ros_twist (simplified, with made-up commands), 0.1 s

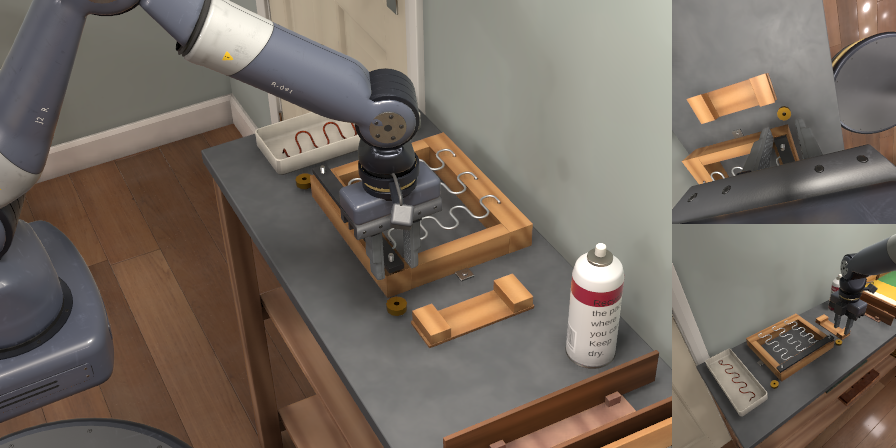R 505 -198 83, 1 0 -100, -100 3 -1, 35. Camera 44 -1121 985, 30 72 -63, 90 -44 -7

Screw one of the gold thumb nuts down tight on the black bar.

twist: {linear: {x: -0.002, y: 0.003, z: -0.058}, angular: {x: -0.01, y: 0.00, z: -0.34}}
gripper: {position: 0.035}
